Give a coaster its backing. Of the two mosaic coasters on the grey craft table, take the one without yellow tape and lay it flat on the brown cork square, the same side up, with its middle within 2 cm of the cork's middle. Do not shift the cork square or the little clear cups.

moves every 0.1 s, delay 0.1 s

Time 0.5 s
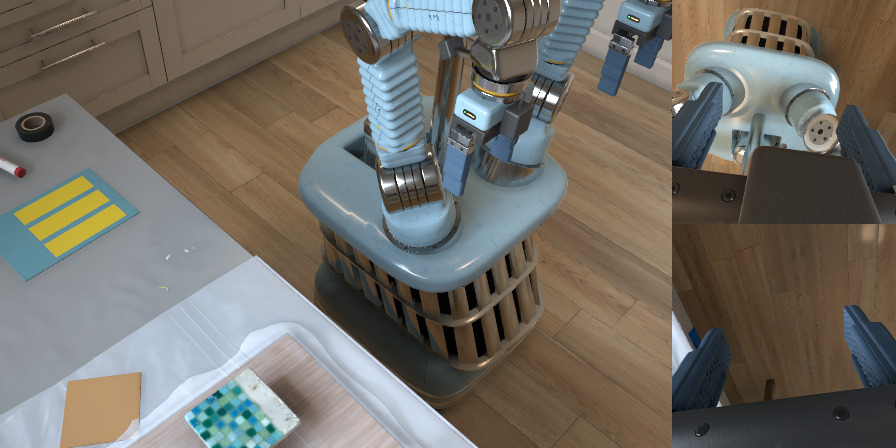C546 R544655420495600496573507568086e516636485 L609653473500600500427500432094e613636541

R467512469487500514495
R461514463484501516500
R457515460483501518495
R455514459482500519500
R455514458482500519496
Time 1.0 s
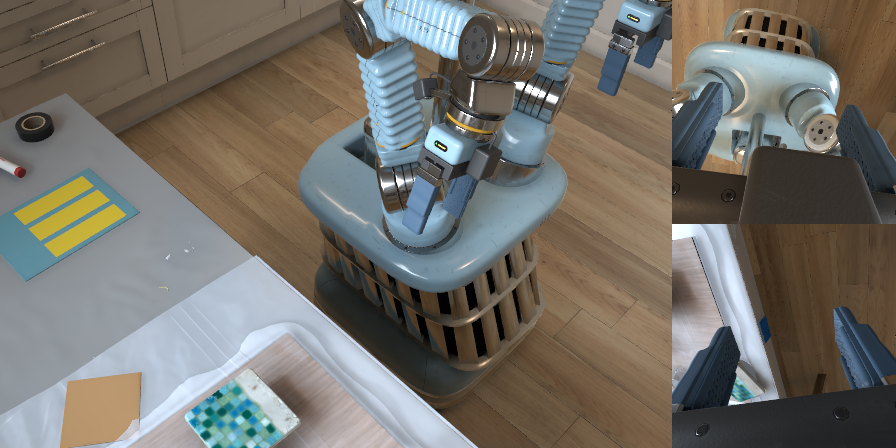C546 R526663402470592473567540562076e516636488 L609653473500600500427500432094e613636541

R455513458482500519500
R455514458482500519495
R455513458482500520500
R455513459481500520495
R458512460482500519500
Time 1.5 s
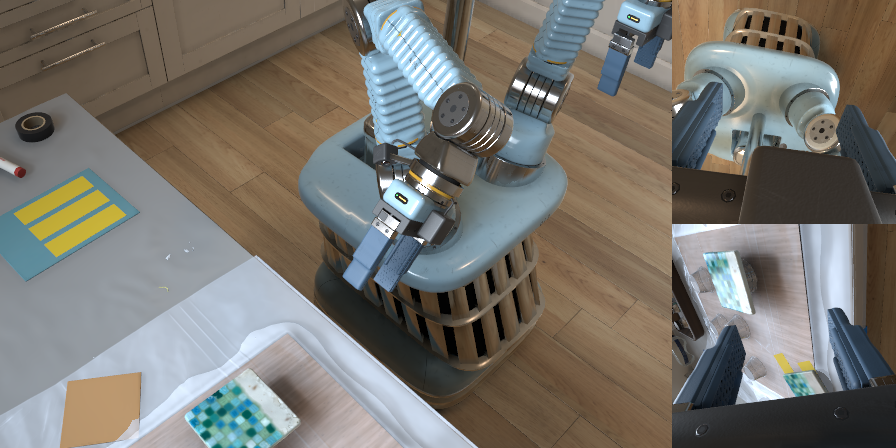C546 R507669384447570453552571548062e516636489 L609653473500600500427500432094e613636541

R460511462483500518500
R465509467485500515500
R471507473487500513497 L500498502
R479505481490499510500
R486503487493499507500
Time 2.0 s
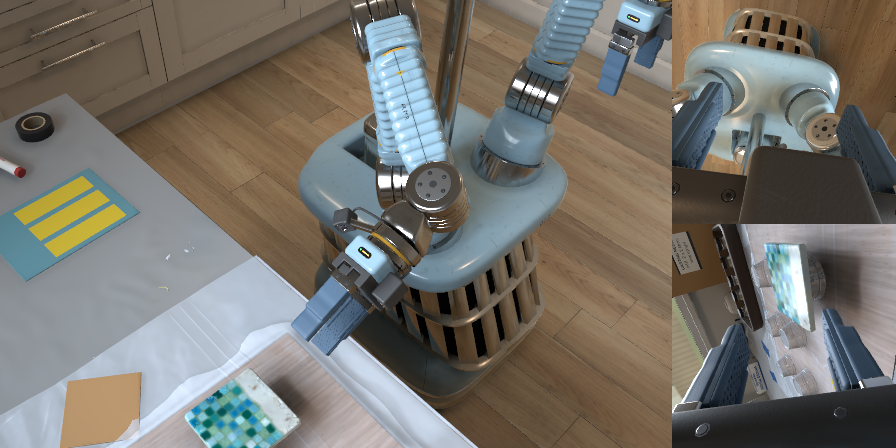C546 R489675367432540439530592527059e517636481 L609653473500600500427500432094e613636541

R493501493
R497499498498500501500
hold
hold
R500498501
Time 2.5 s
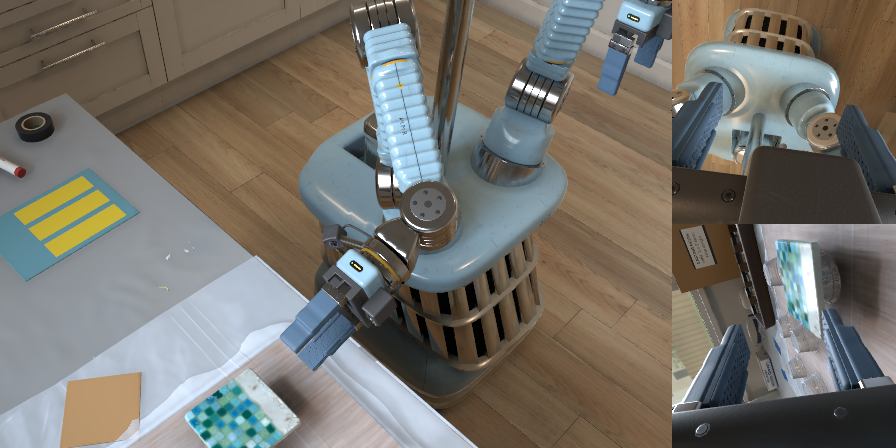C546 R487676365431536437527593524059e517636479 L609653473500600500427500432094e613636541

hold
hold
R500497502
R499496502
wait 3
R499501500499500501500
R498504499498500502500
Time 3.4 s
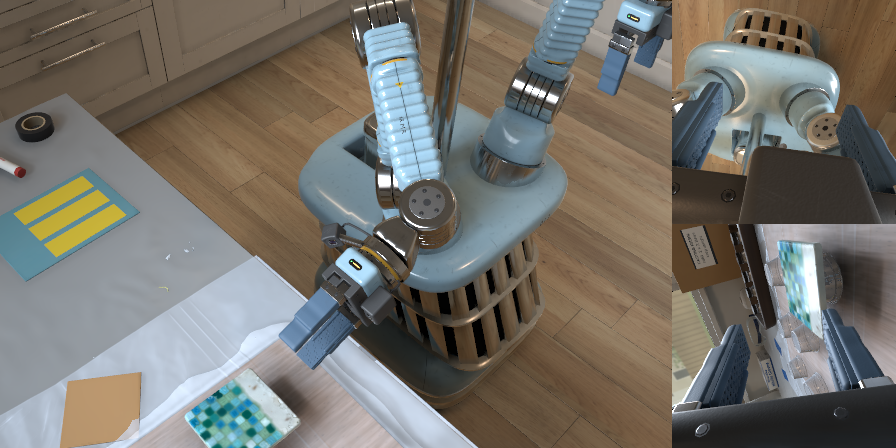C546 R487675365431536437527593524059e517636480 L609653473500600500427500432094e613636541

R495510496497500504500
R492514494495500505500
R489517492494500505500
R487517491494500505500
R486513489495501505500
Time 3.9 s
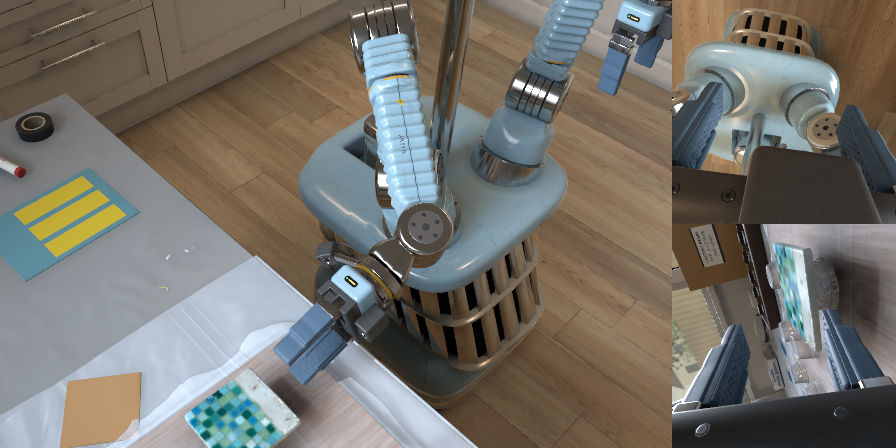C546 R484681363429528435521596519059e517637476 L609653473500600500427500432094e613636541

R486509488497501504500
R487504489498500503500
R487501491
R491499494499500501500
R494498496
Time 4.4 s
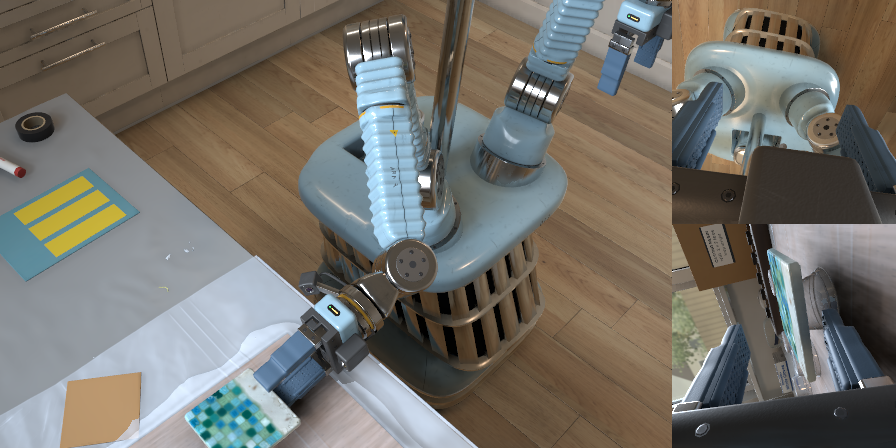C546 R477686357427521435516598514059e515639467 L609653473500600500427500432094e613636542

hold
hold
R500498501
R500498501500500500460
R500498501500500500460
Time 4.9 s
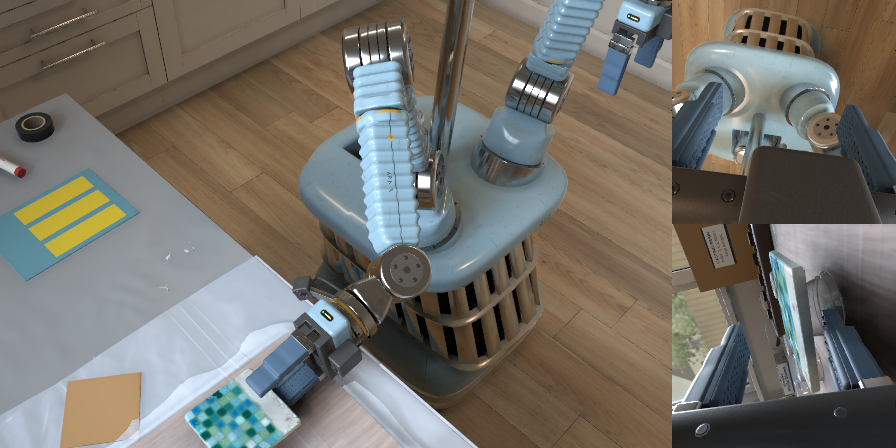C546 R476686356427521435515598514059e515639467 L609653473500600500427500432094e613636542

R500498501500500500460
R500498501499500500465
hold
hold
R500497501500500500500
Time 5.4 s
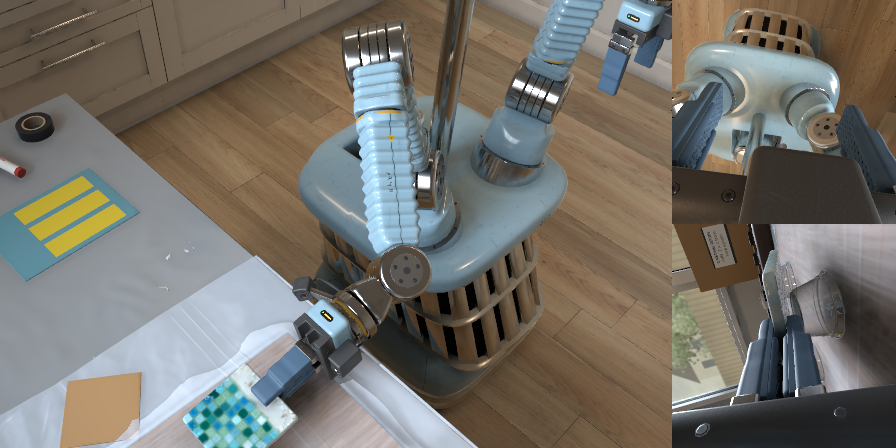C546 R476686356427520435515598513008e515639467 L609653473500600500427500432094e613636542

hold
hold
hold
R499494502
R497490502
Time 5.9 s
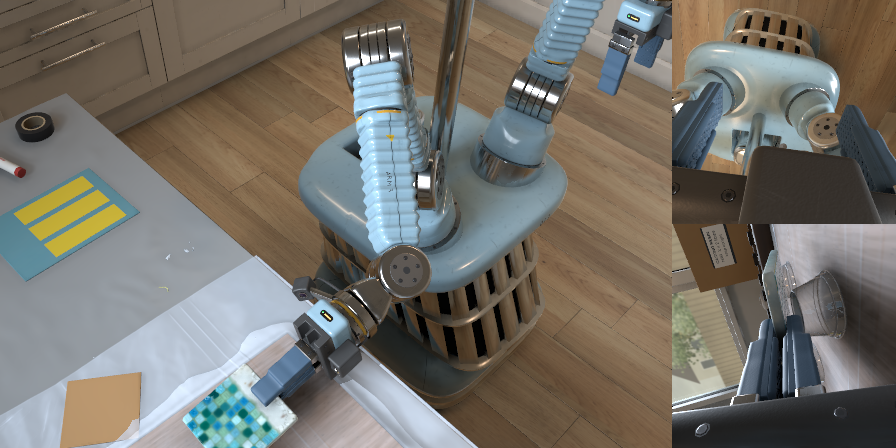C546 R476686356427521435516598514007e515639467 L609653473500600500427500432094e613636542

R492483503500499500500
R488479504501497500500
R482476506502494500500
R477478506503490499500e507494521
R471484507505486498500
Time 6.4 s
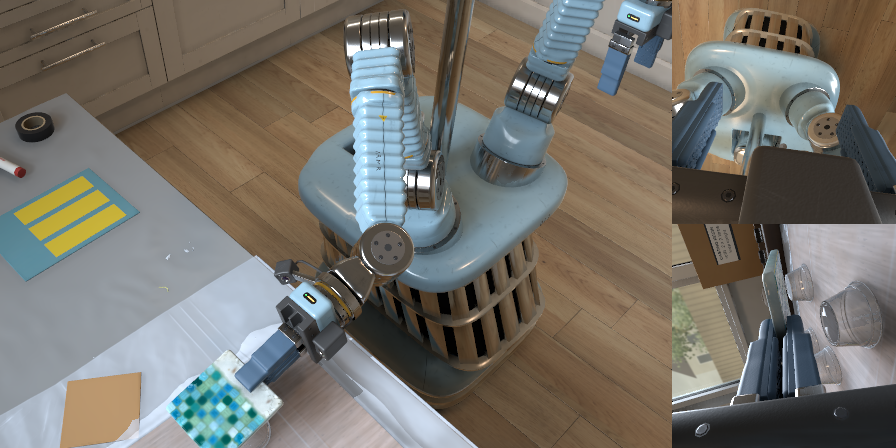C546 R470677357432523430515597517007e516637474 L609653473500600500427500432094e613636542

R469490508506483498500
R468493509507482498500
R467495510507481498500
R467494509507481498500
R467494510507480497500e500502485
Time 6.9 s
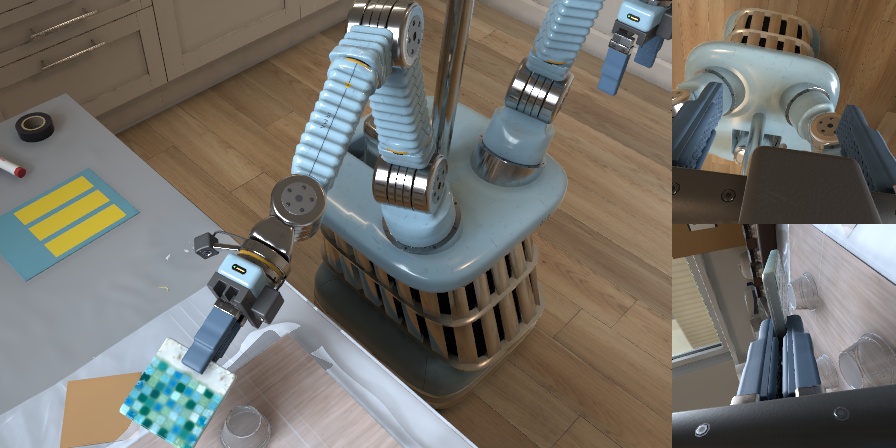C546 R456675360453533418512594531007e517636479 L609653473500600500427500432094e613636541

R467494510508480497500
R468495510507480497500
R468498510507481498500
R467500510507481498500
R466505511507481498500
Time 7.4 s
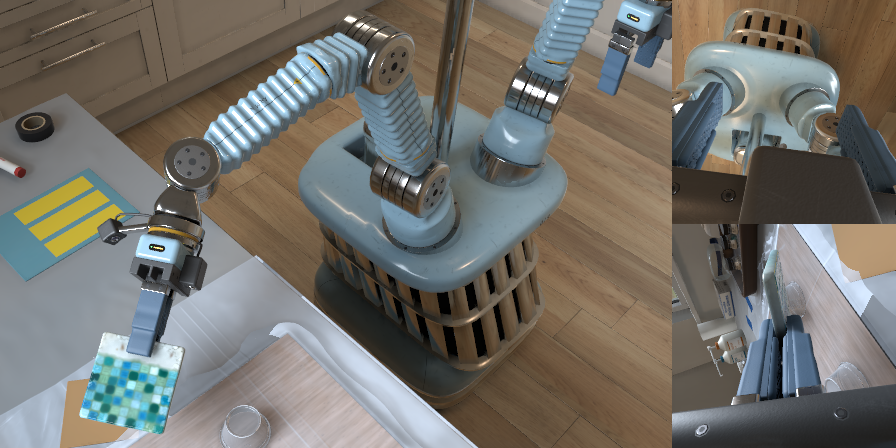C546 R440674364482545413504589545007e512639470 L609653473500600500427500432094e613635542

R467509512507481497500
R471511511506483497500
R475510510505485498500
R482508507503489499500
R488505505501493499500
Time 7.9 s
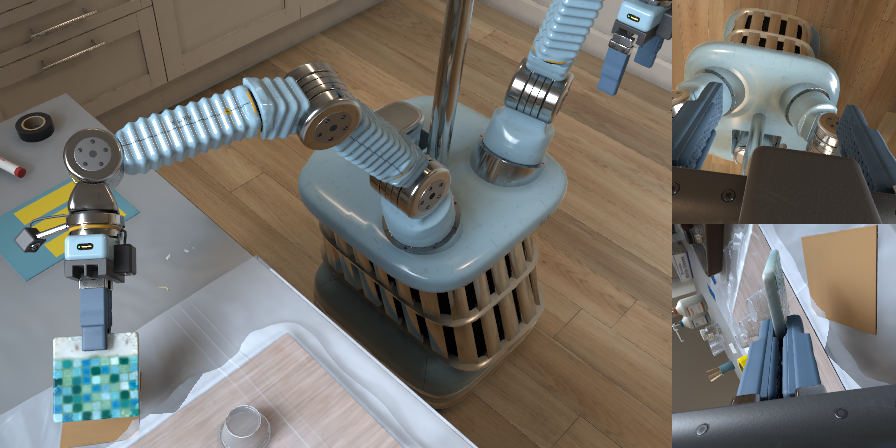C546 R426679369509555417493583555007e493652456 L609653473500600500427500432094e614635542

hold
hold
hold
R500498501500500500500
R500498501
R500499501
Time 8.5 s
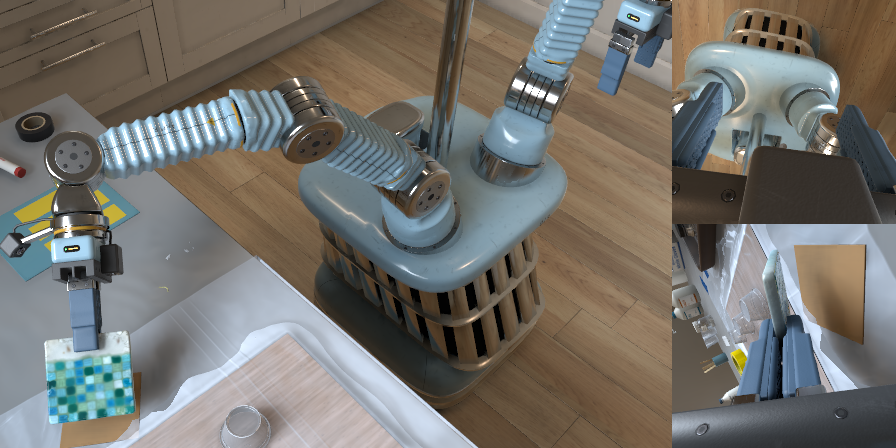C546 R424680370512556418492583555007e488657454 L609653473500600500427500432094e614635542

R501500500
R501504498
R502508496
R502511495
R502511495
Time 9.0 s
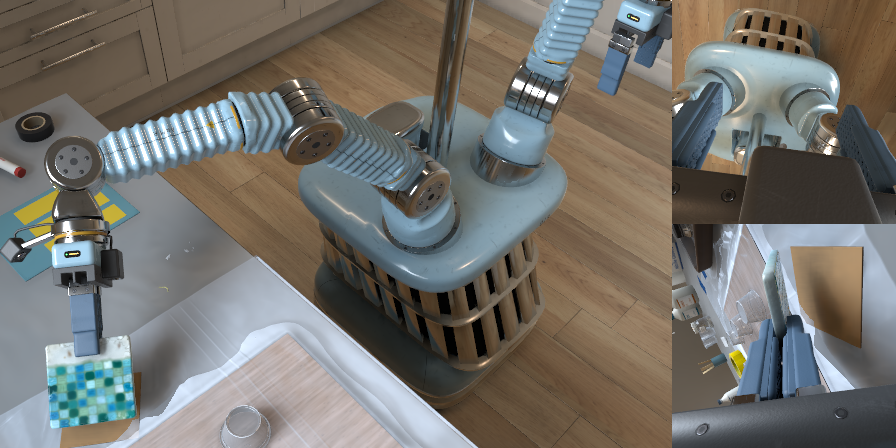C546 R424683369512556418492583555007e488657453 L609653473500600500427500432094e614635542

R502510496
R501507498500501500500
R501503499
hold
hold
